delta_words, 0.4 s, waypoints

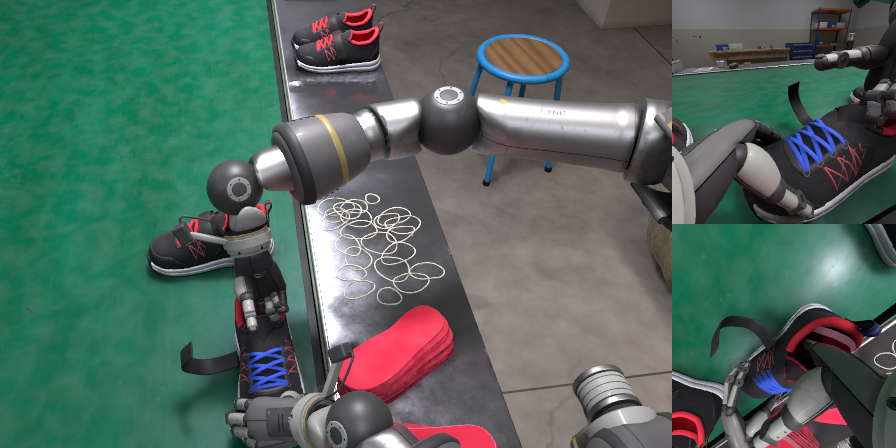R -103 695 502, 21 33 -92, 5 94 35, 81, tips 13 -11 103, 21 120 82, 3 116 96, -8 33 55, -18 33 50. L -89 763 445, -9 79 61, 99 0 14, 75, tips 13 5 105, 17 -83 106, 4 -83 106, -11 -87 103, -22 -80 89. Camera 788, 0 70 72, 100 0 0

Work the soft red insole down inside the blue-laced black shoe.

R left 3 up 8 away 2 tipaway 4 ccw 1 tipright 1t500501501i501499502m500500500r500500500l500500500 L down 2 tipaway 0 close 15t498460498i499521501m500511500r501504501l500503501
